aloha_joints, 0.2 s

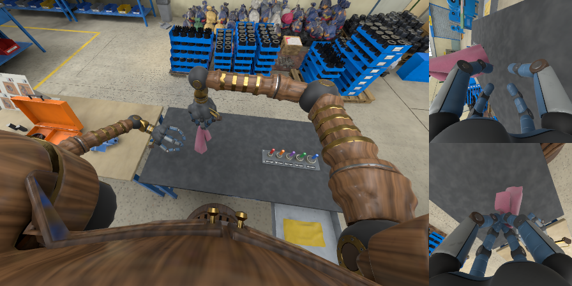R joints 10 79 -91 99 79 -90 -9, 567 141 1120, -1 0 -100, -16 99 0, 7, tips 0 -12 179, 9 -1 180, -2 14 182, -6 1 178. L joints 80 66 -117 88 130 -66 -47, 522 294 955, -9 -86 -50, -83 34 -44, 54, tips 0 37 179, 36 0 179, 0 -36 179, -37 0 179. Torso joints 515. Base. Camera 104 14 1743, 50 7 -86, 15 -99 0
[1.393, 1.147, -2.041, 1.544, 2.277, -1.150, -0.820, 0.27, 0.000, 0.037, 0.179, 0.036, 0.000, 0.179, 0.000, -0.036, 0.179, -0.037, 0.000, 0.179, 0.172, 1.383, -1.590, 1.734, 1.387, -1.578, -0.165, 0.03, 0.000, -0.012, 0.179, 0.009, -0.001, 0.180, -0.002, 0.014, 0.182, -0.006, 0.001, 0.178, 0.515, 0.000, 0.000, 0.000]

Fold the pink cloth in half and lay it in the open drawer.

[1.393, 1.147, -2.041, 1.544, 2.277, -1.150, -0.820, 0.27, 0.000, 0.037, 0.179, 0.036, 0.000, 0.179, 0.000, -0.036, 0.179, -0.037, 0.000, 0.178, 0.178, 1.391, -1.584, 1.738, 1.399, -1.577, -0.324, 0.00, 0.000, -0.001, 0.173, -0.008, 0.000, 0.169, 0.000, -0.008, 0.169, 0.009, 0.000, 0.169, 0.515, 0.000, 0.000, 0.000]
